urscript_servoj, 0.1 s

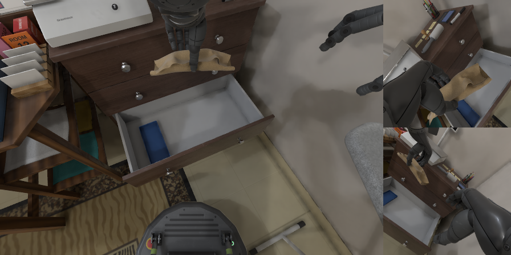R joints 38 127 -11 133 133 -26 -9, 417 -277 997, 24 15 -96, 81 51 29, 81, tips 15 -2 125, 21 95 125, 4 95 126, -13 95 122, -28 95 107. L joints 144 16 -111 108 87 -69 93, 510 -15 946, 1 0 -100, -100 -1 -1, 39, tips 15 -13 124, 21 -66 127, 3 -69 126, -13 -66 121, -27 -60 109. Torso joints 147. Base. Head 0 49. Camera 188 -14 1204, 47 1 -88, 0 -100 -1
servoj([0.6595, 2.2199, -0.1943, 2.3252, 2.3300, -0.4580, -0.1629]) # right
rq_move(39) # right
set_thumb([0.015, -0.002, 0.125]) # right
set_index([0.021, 0.095, 0.125]) # right
set_middle([0.004, 0.095, 0.126]) # right
set_ring([-0.013, 0.095, 0.122]) # right
set_little([-0.028, 0.095, 0.107]) # right
servoj([2.5110, 0.2802, -1.9416, 1.8808, 1.5133, -1.2120, 1.6182]) # left
rq_move(150) # left
set_thumb([0.015, -0.013, 0.124]) # left
set_index([0.021, -0.066, 0.127]) # left
set_middle([0.003, -0.069, 0.126]) # left
set_ring([-0.013, -0.066, 0.121]) # left
set_little([-0.027, -0.060, 0.109]) # left
set_torso([0.147])
set_base([0.000, 0.000, 0.0000])
set_head([-0.0005, 0.8508])

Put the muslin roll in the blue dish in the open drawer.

servoj([0.6639, 2.2199, -0.1975, 2.3272, 2.3303, -0.4585, -0.1633]) # right
set_thumb([0.015, -0.001, 0.125]) # right
set_ring([-0.012, 0.095, 0.122]) # right
set_little([-0.028, 0.096, 0.107]) # right
servoj([2.5125, 0.2798, -1.9407, 1.8823, 1.5143, -1.2134, 1.6197]) # left
rq_move(189) # left
set_thumb([0.016, -0.028, 0.123]) # left
set_index([0.020, -0.055, 0.124]) # left
set_middle([0.004, -0.062, 0.124]) # left
set_base([0.013, -0.006, 0.1165])
set_head([-0.0002, 0.8494])
